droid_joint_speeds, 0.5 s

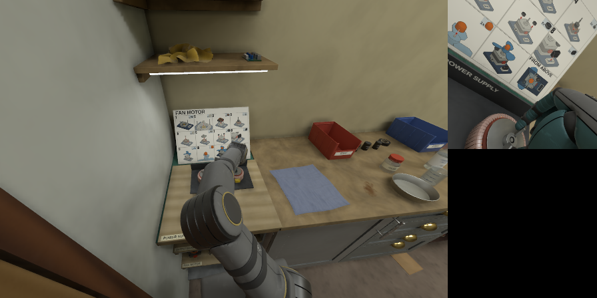R joints -61 39 -76 107 45 31 -6, 543 -22 81, 0 0 -100, 91 -42 0, 14, tips 9 21 104, 13 57 106, 5 37 62. Torso joints 540. Base. Camera 24 142 625, 77 -15 -62, -20 -98 0

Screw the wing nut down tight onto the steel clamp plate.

[0.72, -0.59, 0.73, -0.03, 0.17, 0.02, -1.44, 0.86, 0.006, 0.001, -0.001, -0.002, -0.001, -0.002, 0.000, 0.000, 0.000, 0.000, 0.000, 0.000, 0.000]
